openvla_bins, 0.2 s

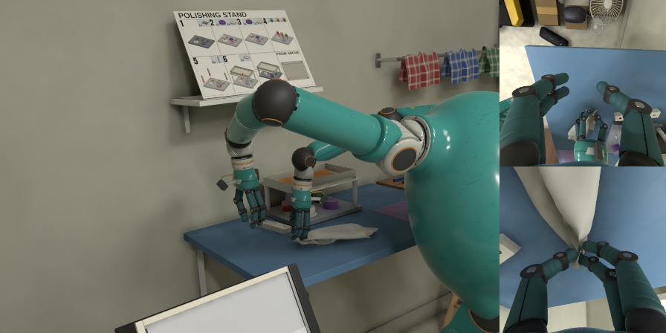R 143 209 1470, -7 98 18, 24 19 -95, 2, tips 0 -17 143, 12 8 143, -12 -3 145. L 1 143 1327, 13 96 24, -52 -14 84, 41, tips 0 30 146, 12 -29 147, -12 -28 146. Base. Camera 558, -7 -97 -21

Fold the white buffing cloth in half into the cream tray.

128 128 128 128 128 128 0 128 127 128 128 128 128 128 130 129 128 128 128 128 128 128 83 128 128 128 128 128 128 128 128 128 128 128 128
